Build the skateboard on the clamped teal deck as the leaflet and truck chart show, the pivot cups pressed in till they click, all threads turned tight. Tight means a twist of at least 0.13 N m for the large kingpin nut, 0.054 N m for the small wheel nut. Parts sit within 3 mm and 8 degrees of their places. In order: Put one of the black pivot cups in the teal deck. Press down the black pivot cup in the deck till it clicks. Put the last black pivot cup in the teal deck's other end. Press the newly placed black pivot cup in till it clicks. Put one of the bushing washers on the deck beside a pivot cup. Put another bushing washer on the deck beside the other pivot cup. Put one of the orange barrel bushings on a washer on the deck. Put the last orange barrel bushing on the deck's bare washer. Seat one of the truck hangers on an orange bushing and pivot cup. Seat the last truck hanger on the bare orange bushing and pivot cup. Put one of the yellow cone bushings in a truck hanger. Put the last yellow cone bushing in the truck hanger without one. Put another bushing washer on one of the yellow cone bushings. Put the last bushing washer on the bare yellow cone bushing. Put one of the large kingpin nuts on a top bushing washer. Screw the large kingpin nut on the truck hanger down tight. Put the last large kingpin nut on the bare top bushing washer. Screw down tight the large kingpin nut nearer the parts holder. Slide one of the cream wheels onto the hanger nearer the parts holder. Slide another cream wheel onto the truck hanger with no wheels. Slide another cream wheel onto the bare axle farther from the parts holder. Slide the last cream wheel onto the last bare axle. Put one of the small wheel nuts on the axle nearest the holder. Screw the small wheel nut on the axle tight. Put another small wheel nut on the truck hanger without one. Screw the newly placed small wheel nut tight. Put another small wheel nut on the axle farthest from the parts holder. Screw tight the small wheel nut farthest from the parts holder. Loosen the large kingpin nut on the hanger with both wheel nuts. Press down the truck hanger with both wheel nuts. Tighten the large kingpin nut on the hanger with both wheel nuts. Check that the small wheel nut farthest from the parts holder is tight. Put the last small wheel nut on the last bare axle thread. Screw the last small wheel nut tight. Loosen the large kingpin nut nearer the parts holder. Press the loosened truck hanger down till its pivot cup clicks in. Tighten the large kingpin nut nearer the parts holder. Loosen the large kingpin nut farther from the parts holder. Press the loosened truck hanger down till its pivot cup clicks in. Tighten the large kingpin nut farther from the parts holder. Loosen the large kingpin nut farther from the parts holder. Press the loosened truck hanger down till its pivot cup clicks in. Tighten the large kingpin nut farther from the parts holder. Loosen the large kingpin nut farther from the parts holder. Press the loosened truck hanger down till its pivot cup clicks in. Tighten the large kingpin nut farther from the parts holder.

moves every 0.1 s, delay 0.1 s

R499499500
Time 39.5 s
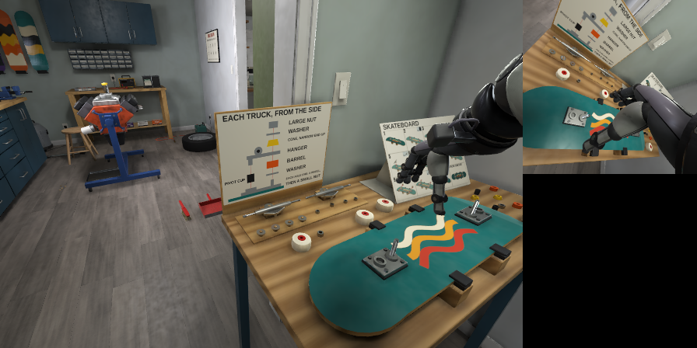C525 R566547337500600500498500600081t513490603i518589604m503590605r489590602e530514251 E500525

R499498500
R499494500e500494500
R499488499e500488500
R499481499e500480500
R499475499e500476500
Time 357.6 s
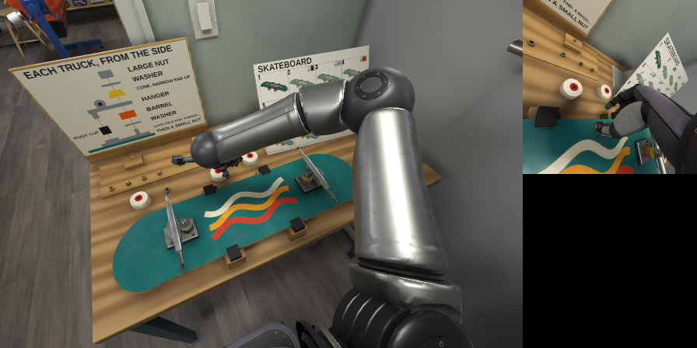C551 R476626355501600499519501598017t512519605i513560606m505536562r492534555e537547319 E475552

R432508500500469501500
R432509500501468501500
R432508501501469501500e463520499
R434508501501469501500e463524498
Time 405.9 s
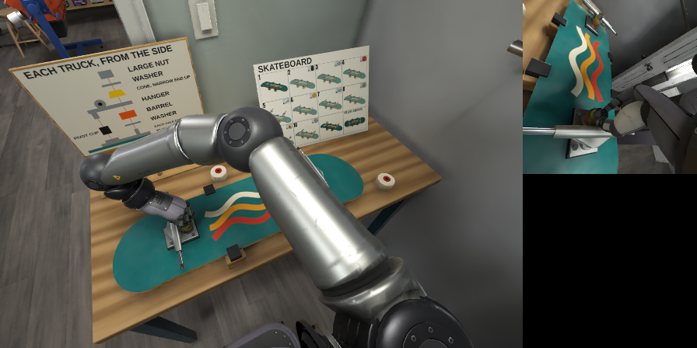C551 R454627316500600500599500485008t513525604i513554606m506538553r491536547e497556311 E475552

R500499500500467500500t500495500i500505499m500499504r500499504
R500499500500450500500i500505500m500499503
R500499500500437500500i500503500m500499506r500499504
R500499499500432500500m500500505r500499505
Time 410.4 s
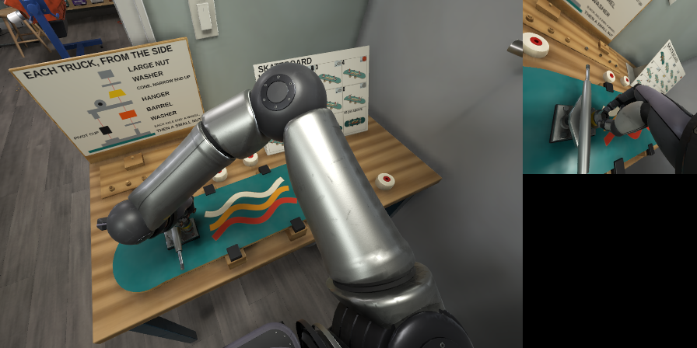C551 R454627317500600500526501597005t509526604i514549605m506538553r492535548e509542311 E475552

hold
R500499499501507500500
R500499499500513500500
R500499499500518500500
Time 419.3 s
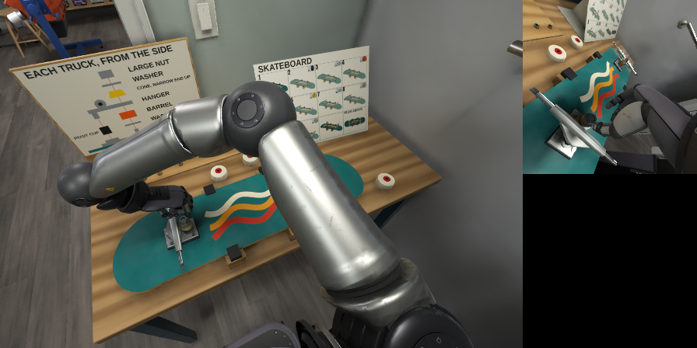C551 R454618317500600500592500539022t513516605i513564606m505536567r492534555e500545309 E475552

Rt501481497m501546525
Ri504509497m501535508
Rm501518501
Rm501508500
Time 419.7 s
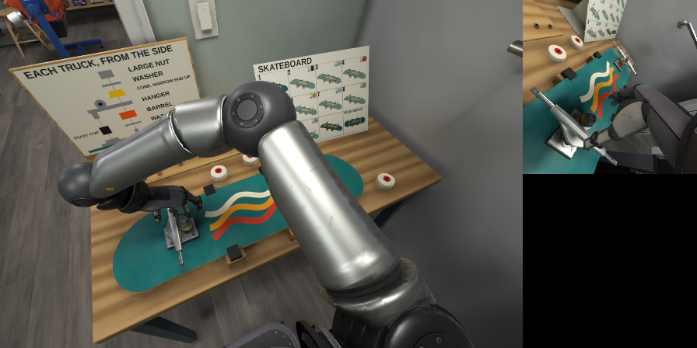C551 R454618317500600500592500539080t513491604i519586605m505582606r492534555e500546309 E475552

hold
Ri500503499 B503502500
B512509500
B525518500
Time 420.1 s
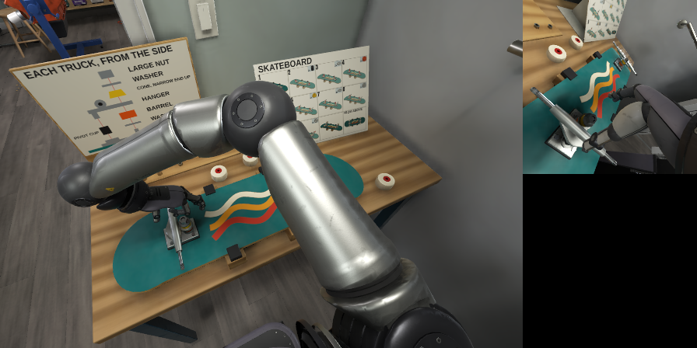C551 R454618317500600500592500539081t513490603i520586605m506590606r492534555e500546309 E475552

B536525500
B539527500
B534524500
B523516500
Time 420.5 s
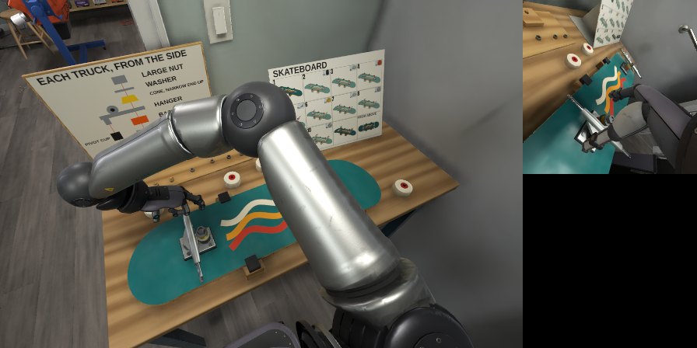C551 R454618317501600500592500539081t513490603i520588605m506590606r492534555e501546308 E475552

hold
hold
hold
hold
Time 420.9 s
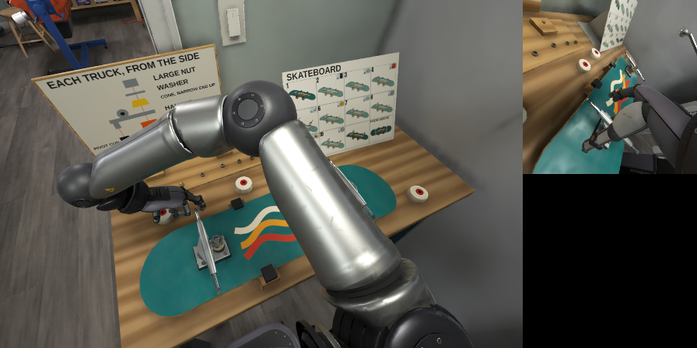C551 R455618317501600500592500539081t513490603i520588605m506590606r492534555e501545308 E475552

hold
hold
hold
hold
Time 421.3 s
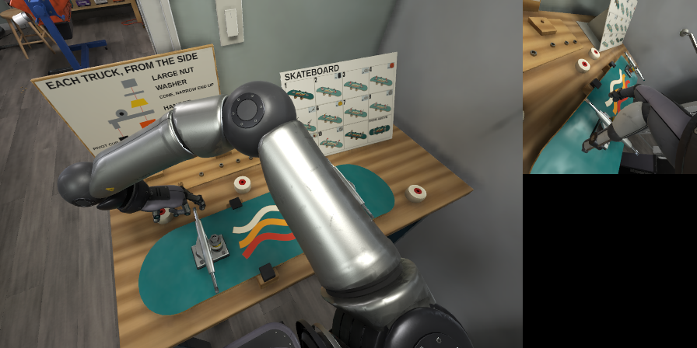C551 R454618317501600500592500539081t513490603i520588605m506590606r492534555e501545308 E475552

R497502504501489506500t499509501i500495500m500495499
R494505509503478511500
R492507513504470515500i500496500m500496500
R491507514504467517500t500503500i500500499m500495500
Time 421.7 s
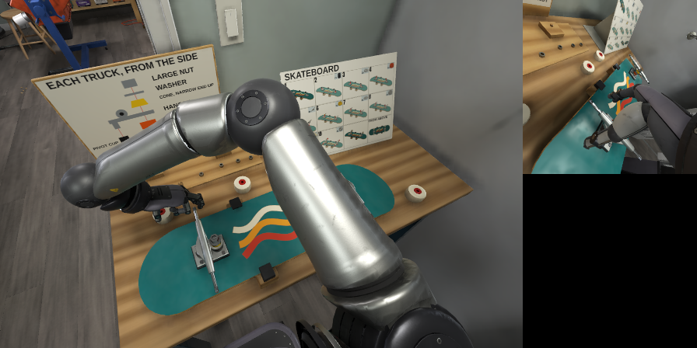C551 R453619319495600501588504548076t513496604i520582606m506586605r492534555e503545310 E475552

R491507515504466517500i500502498m500495500
R490508515504466517500i500503498
R490510515504466517500t500505501i500505499
R490511515504466517500t500516501i501500500m500495501r500500498
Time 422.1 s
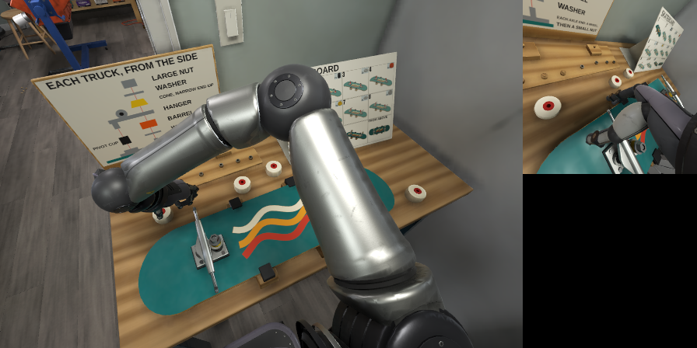C551 R449621324476597500561515577068t513499604i519579607m506581605r492534555e512542313 E475552

R490512516504466518500t500499500i501503498m500499500r500499500
R491512516504466518500
R490512516504466518500t500491499i500501499r500500501
R490513516504466517500i500499499
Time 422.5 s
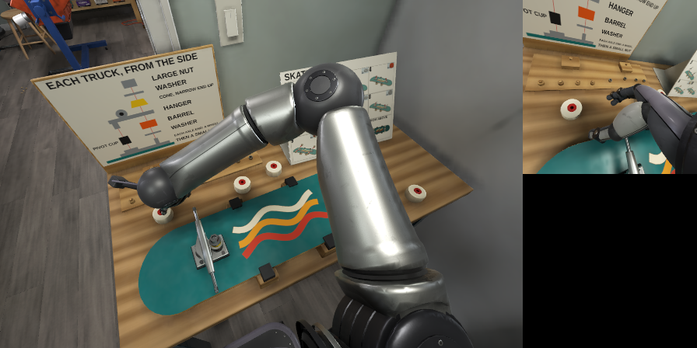C551 R445625329459591491523520595064t513503605i520581606m506578605r492533555e523545318 E475552

R490513516505466517500i500498500
R490513517505466517500
R490513517504466518500
R489513518504467518500
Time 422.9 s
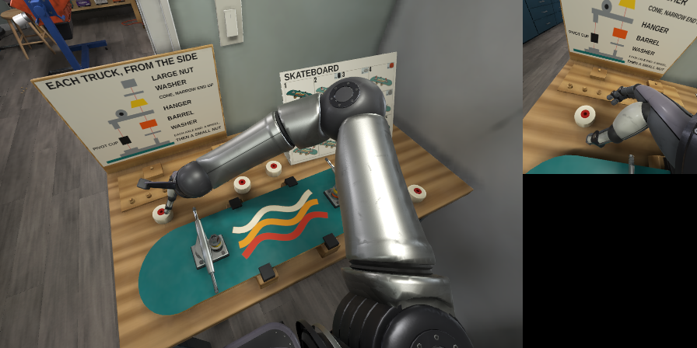C551 R441629334448582476481516597068t513499605i520580605m506579605r492534555e533552321 E475552

R489515518504468517500
R490519516504471515500
R493529512503479511500
R495535506502487507500
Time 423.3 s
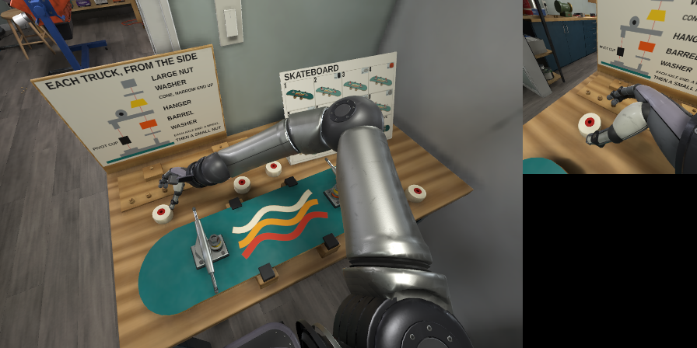C551 R437634339445573459445505583068t513499605i520580605m506579605r492534555e535561323 E475552

R498529502
hold
hold
hold
